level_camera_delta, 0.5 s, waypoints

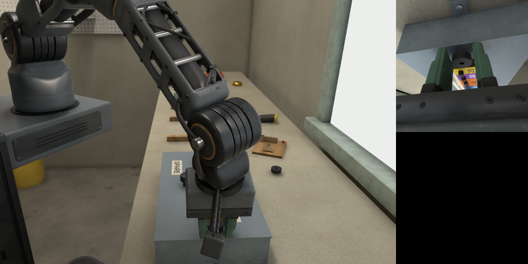R 32 321 410, -1 96 27, -100 1 -6, 30. Base. Camera 404, 0 37 93, 100 -1 0

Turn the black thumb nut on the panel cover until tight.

R506501512500500500499 B500500498
